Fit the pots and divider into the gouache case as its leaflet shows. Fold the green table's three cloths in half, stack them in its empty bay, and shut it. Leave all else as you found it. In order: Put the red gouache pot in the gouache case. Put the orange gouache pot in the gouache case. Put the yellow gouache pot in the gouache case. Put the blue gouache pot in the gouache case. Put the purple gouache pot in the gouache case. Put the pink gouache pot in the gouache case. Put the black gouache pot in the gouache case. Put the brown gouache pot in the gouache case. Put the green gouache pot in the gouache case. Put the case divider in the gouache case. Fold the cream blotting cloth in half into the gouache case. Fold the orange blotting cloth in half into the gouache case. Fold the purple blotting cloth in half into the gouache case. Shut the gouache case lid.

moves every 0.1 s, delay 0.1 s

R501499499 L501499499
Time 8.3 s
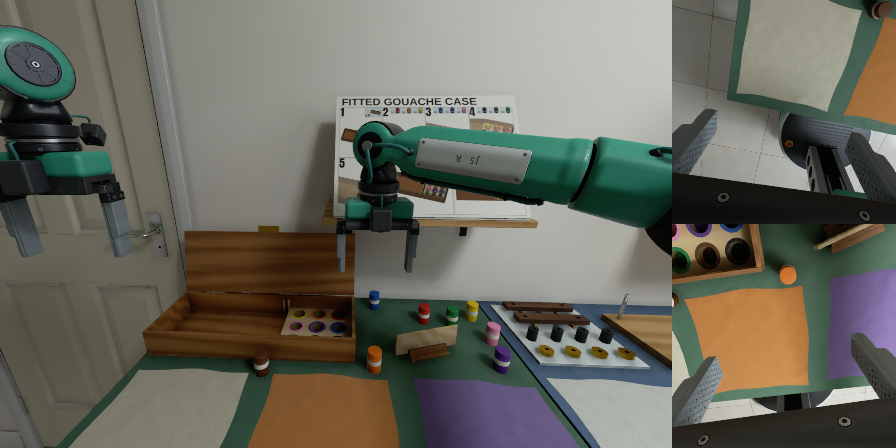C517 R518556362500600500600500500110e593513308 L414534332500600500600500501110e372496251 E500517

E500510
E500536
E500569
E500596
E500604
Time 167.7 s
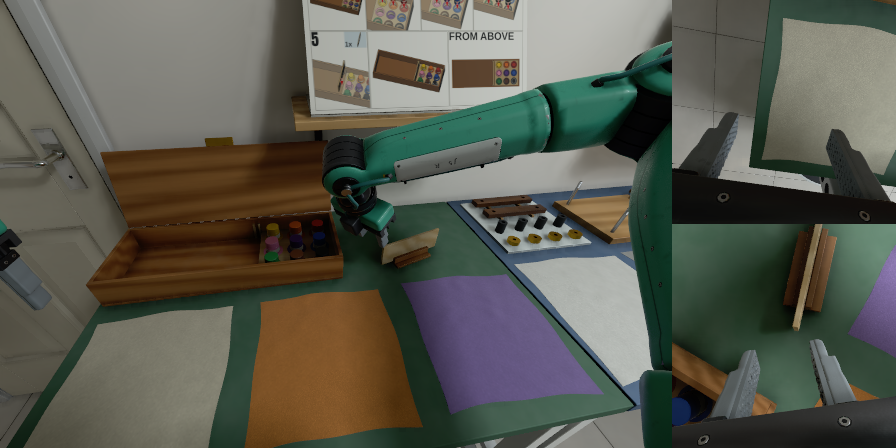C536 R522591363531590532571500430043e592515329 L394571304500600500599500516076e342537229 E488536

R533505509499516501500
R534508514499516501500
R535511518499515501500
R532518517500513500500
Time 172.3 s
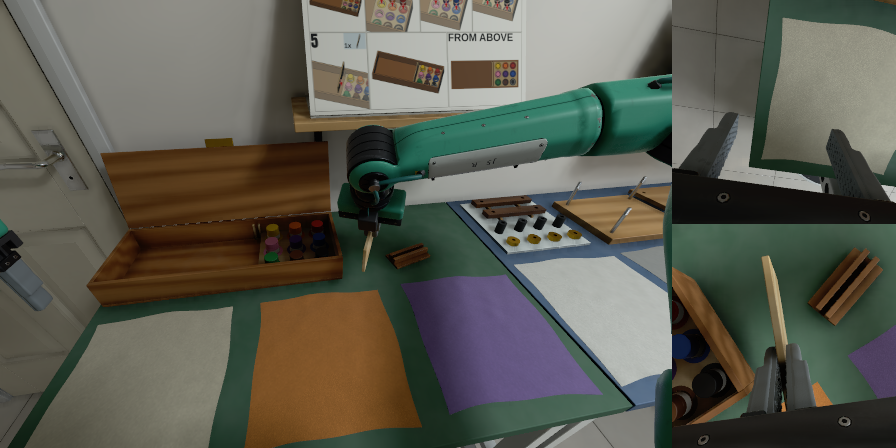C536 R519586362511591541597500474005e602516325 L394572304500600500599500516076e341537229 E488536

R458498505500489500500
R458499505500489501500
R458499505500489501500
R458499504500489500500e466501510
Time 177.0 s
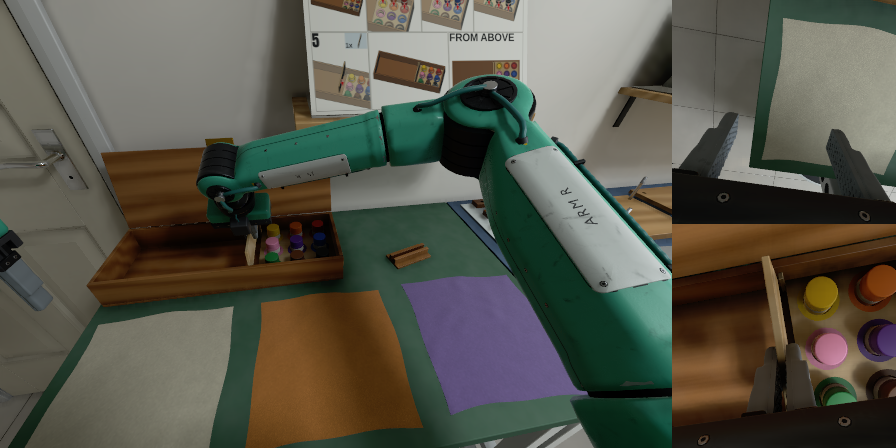C536 R452596370493591542599500516005e547524337 L394572304500600500599500516076e342537229 E488536

R501510498
R501512498
R501514498500500500500
R501513498
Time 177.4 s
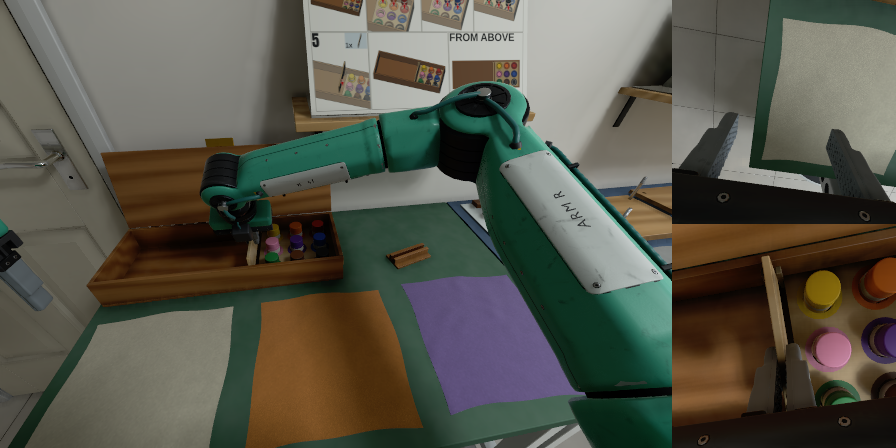C536 R453600370493591542599500516005e546526338 L394572304500600500599500516076e342537229 E488536

R501512499
R501510499
R501507499e496502500
R501505499
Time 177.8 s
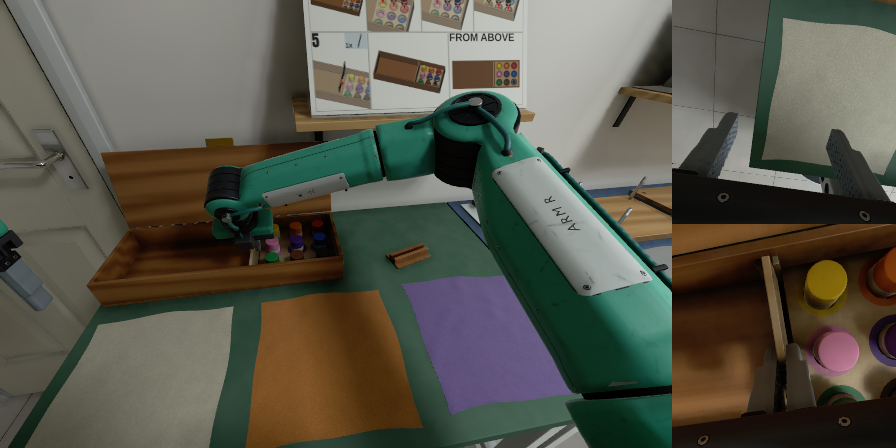C536 R453605370493591542599500516005e545529339 L394572304500600500599500516076e342537229 E488536

R501506499
R501507499
R501508499
hold
hold
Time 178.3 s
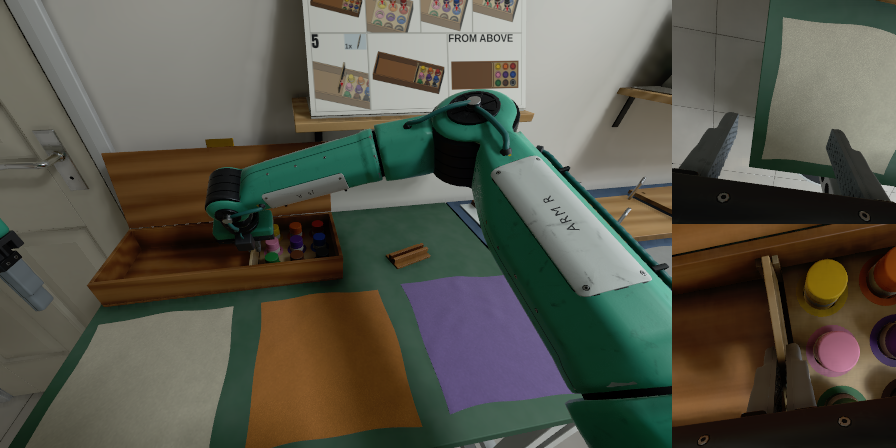C536 R452606371493590542599500516005e545529339 L394572304500600500599500516076e342537230 E488536

R501504499
R501501499
R501499498
R501498498
hold
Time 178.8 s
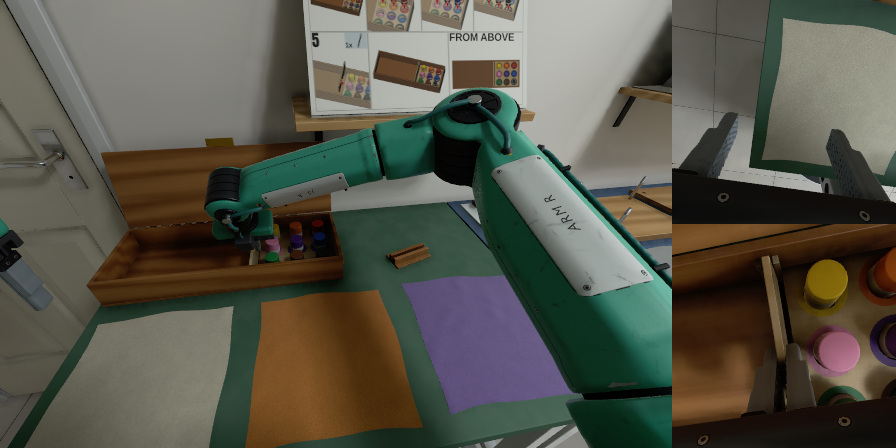C536 R453605370493590542599500516005e545528338 L394572304500600500599500516076e342537229 E488536

hold
R501499499500500500510
R501500499500500500509
R501500499
hold
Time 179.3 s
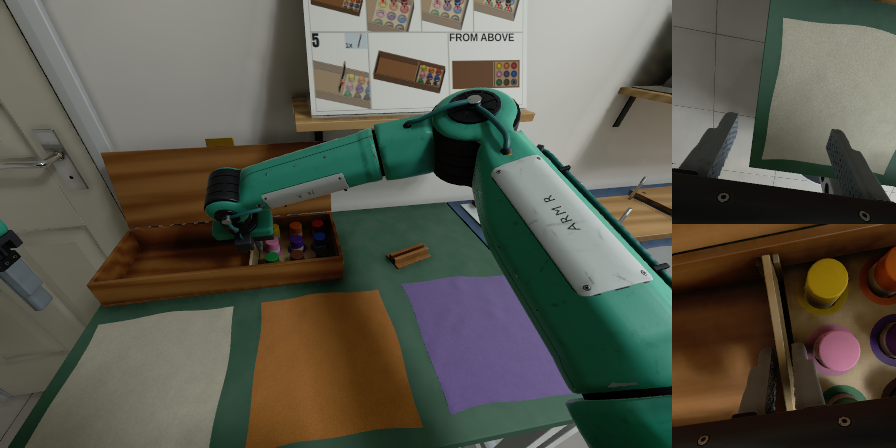C536 R453606370493590542599500516014e545528338 L394572304500600500599500516076e342537229 E488536

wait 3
R501495497
R501489495
R502482493
R503479492500500500524
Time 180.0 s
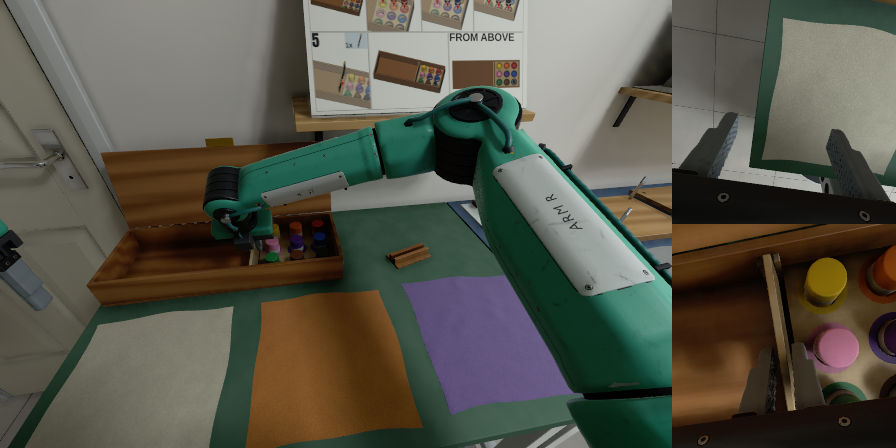C536 R452605370493590542599500516014e545527338 L394572304500600500599500516076e342537229 E488536

R508479493501500500500
R514483495503500501500
R520490497505500501500
R523496500505500501500
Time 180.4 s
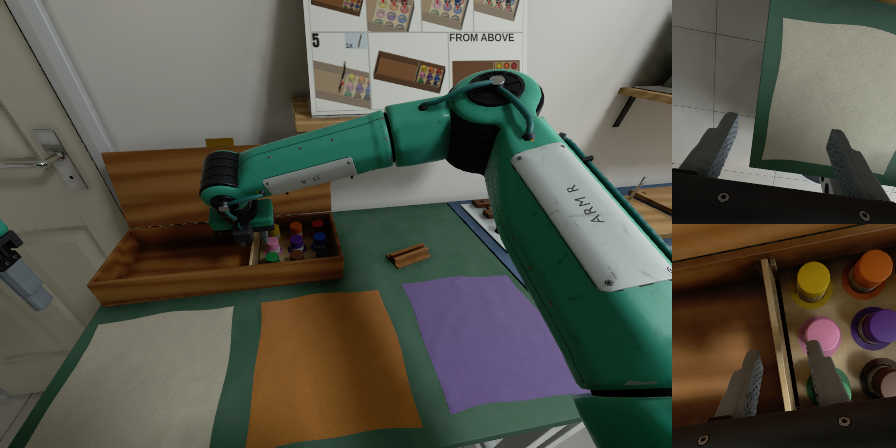C536 R454597367493590543599500516038e549522337 L394572304500600500599500516076e342537229 E488536

R520505503504500501500
R514512507503500500500
R506518509
R501520510
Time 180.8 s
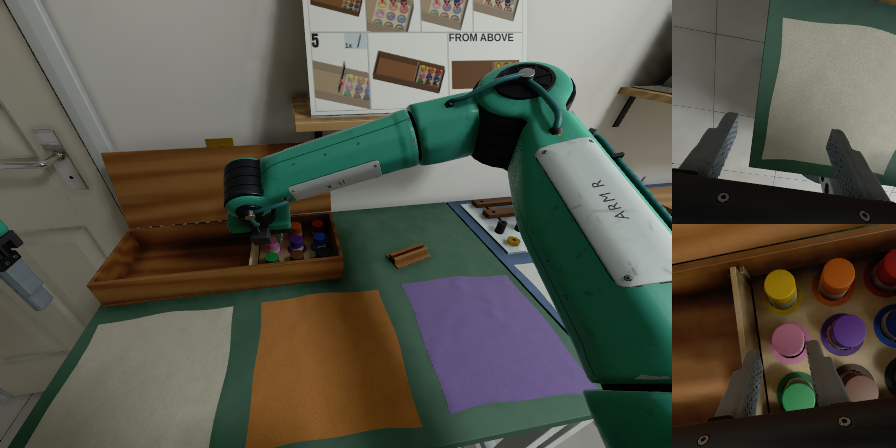C536 R462597368492587549599500516038e556521337 L394572304500600500599500516076e342537229 E488536

R500517508
R500511506
R501505503
hold
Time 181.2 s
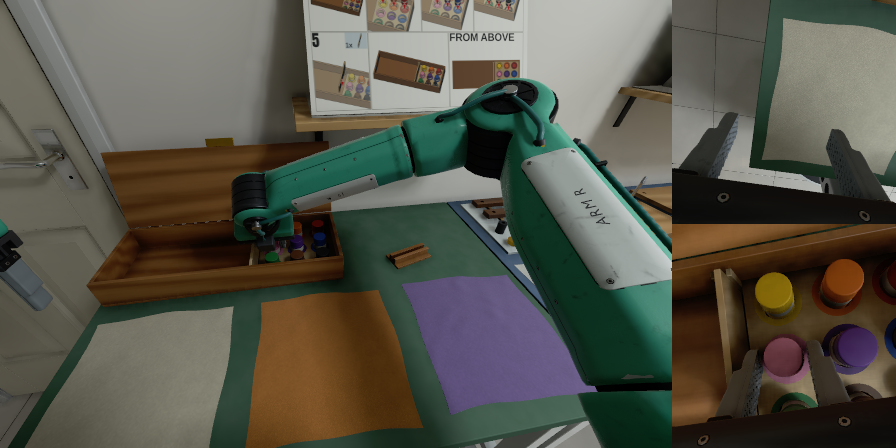C536 R463604372492587550599499516038e555526339 L394572304500600500599500516076e342537229 E488536

R501499499
hold
R501499499500500501462
hold
R501499499500500500500
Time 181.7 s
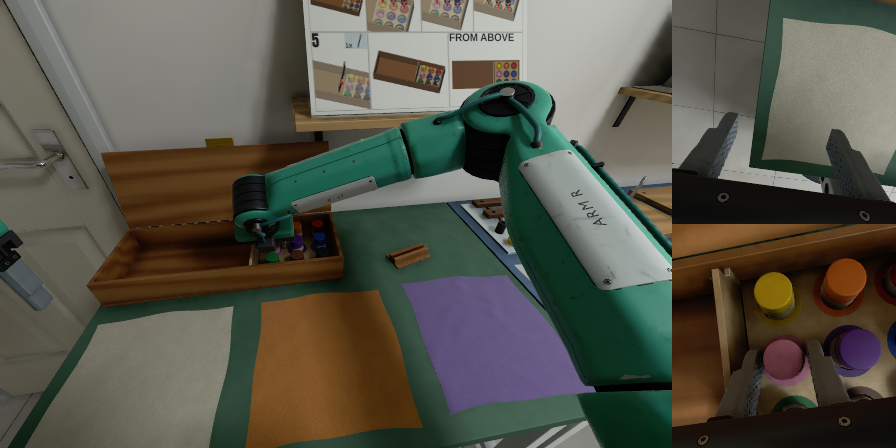C536 R463605372492586550599500516038e555526339 L394572304500600500599500516076e342537229 E488536

hold
hold
hold
R501498500
R501497500
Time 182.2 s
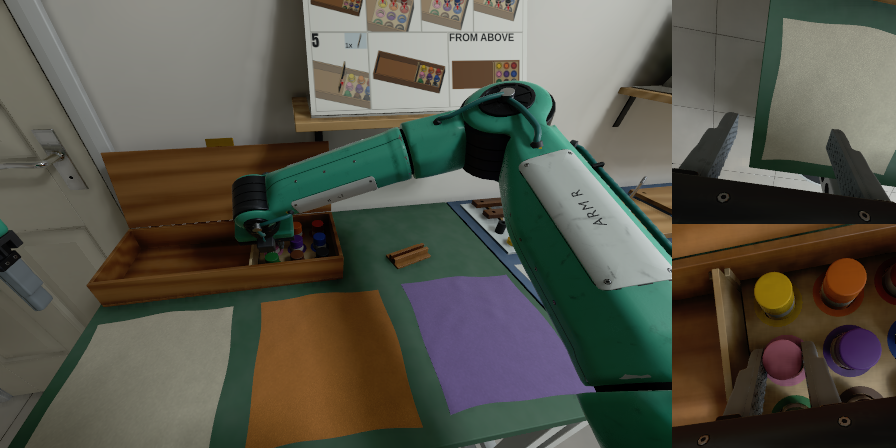C536 R463605372492586550599500516029e555526339 L394572304500600500599500516076e342537229 E488536

hold
hold
hold
R501501499
R501503499
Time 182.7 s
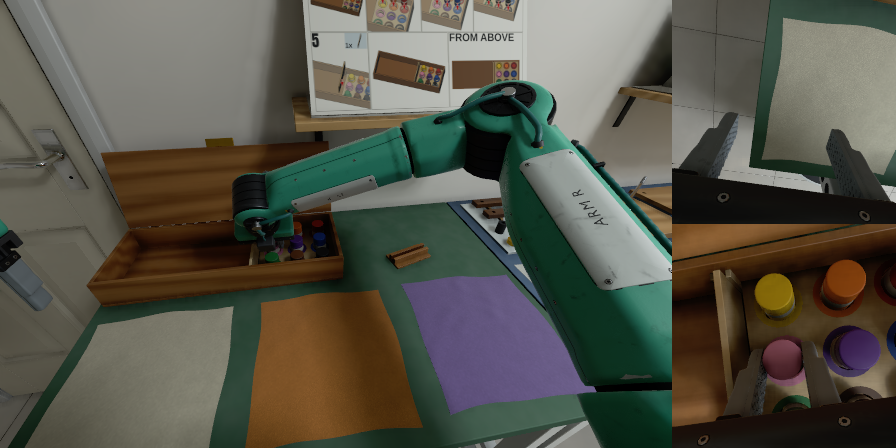C536 R463605372492587549599500516029e555526339 L394572304500600500599500516076e342537229 E488536

R501505499
R501506499
R501508500
R501510500
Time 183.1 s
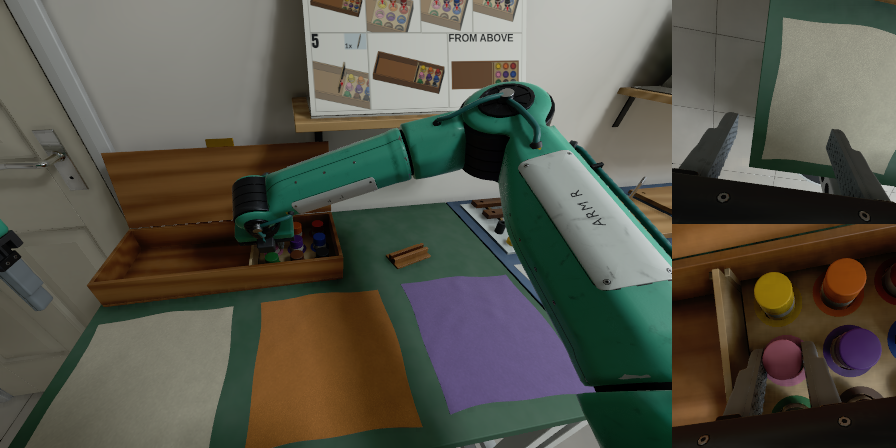C536 R462605373492586550599500516029e554527339 L394572304500600500599500516076e342537229 E488536

hold
hold
R501506500
R501502499
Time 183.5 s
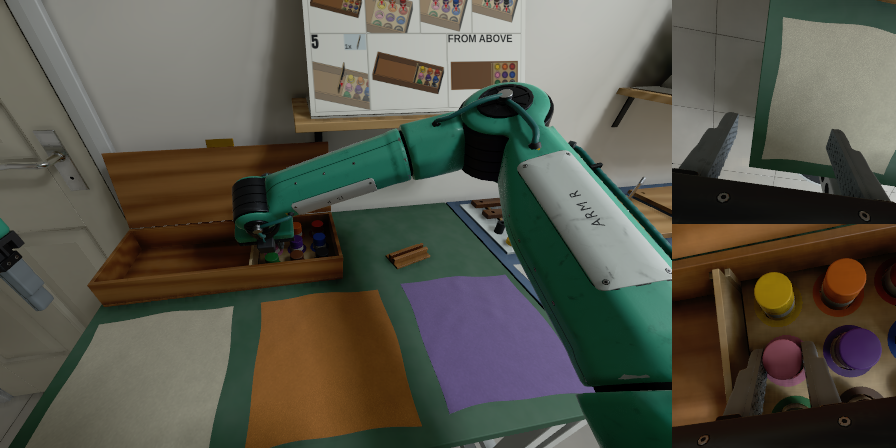C536 R462606373492586551599500516029e554527340 L394572304500600500599500516076e342537230 E488536

R501500499
R501498499e499498499
R501497499e499497499
hold
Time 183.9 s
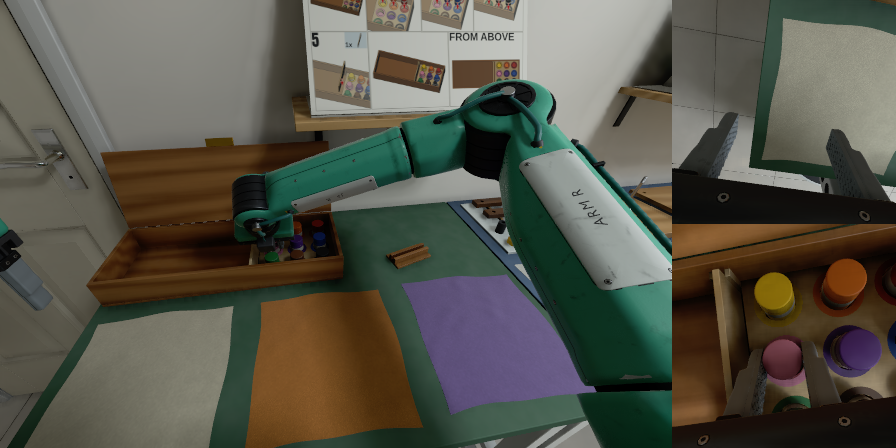C536 R463605372492587550599500516029e554526339 L394572304500600500599500516076e342537229 E488536

hold
hold
R502501499
R501503499
hold
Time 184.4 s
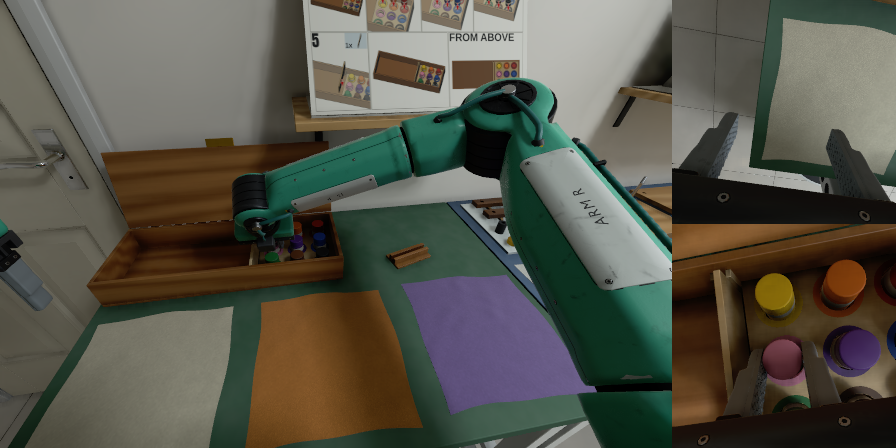C536 R463605372492587550599500516029e554525338 L394572304500600500599500516076e342537229 E488536

hold
R501501500
hold
R501501500500500500510
R501501500500500500506
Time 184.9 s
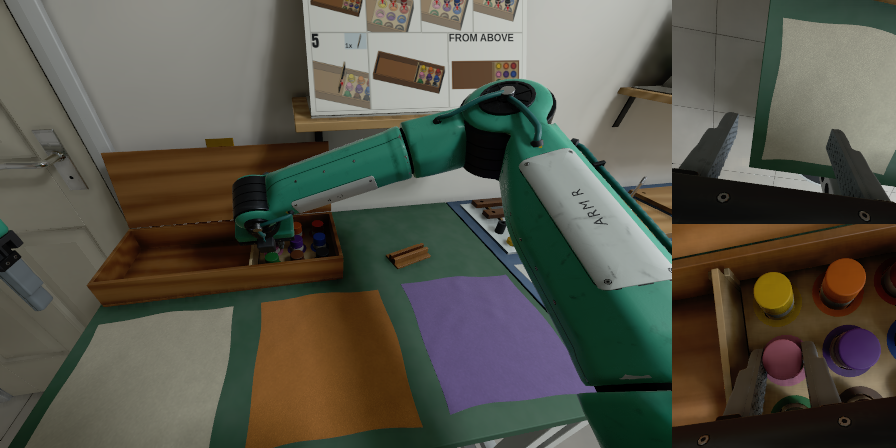C536 R463605373492586550599500516029e554526339 L394572304500600500599500516076e342537229 E488536

R501500500
R501498499
hold
hold
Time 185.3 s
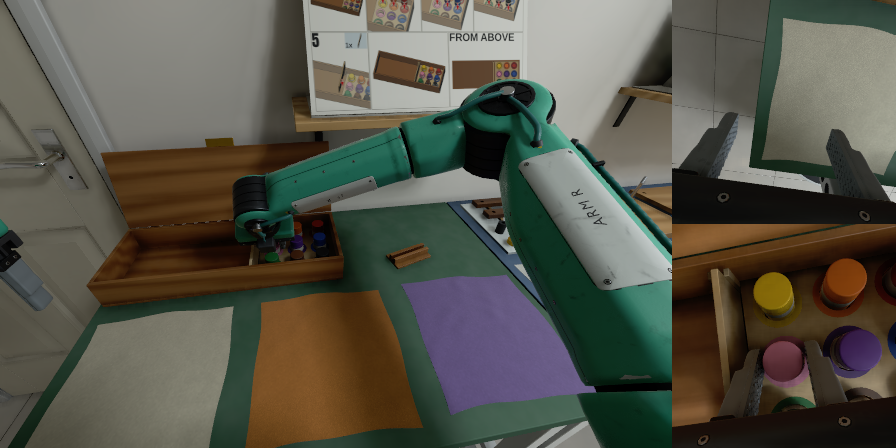C536 R463606372492586550599500516035e554526339 L394572304500600500599500516076e342537229 E488536

hold
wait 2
R502491495 L501500499500503500460
R502482490 L501502498500506500500
R502473484500501500500 L502504497500510501500
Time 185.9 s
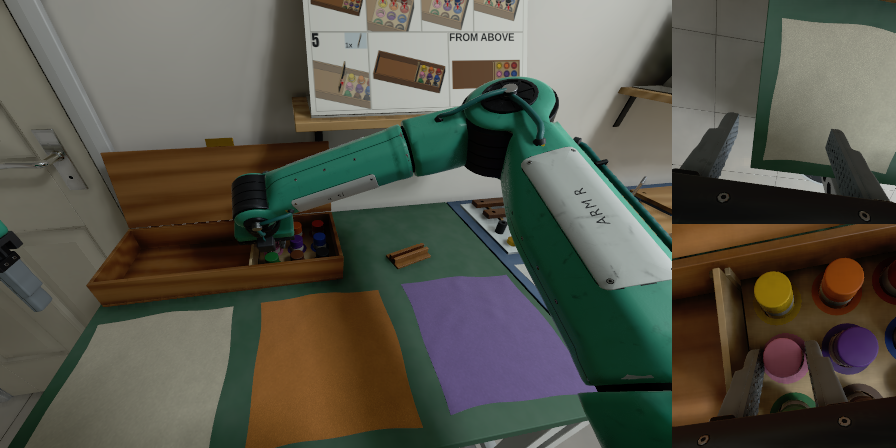C536 R463605372492587550599500516035e555525338 L394572304500600500599500514075e342537229 E488536

R502470479499503500500 L502506496500514501500
R502475476496508501500 L502506496500516500500
R501483475494513501500 L501506496500516500500
R500489473493515500500 L501506497500515500500
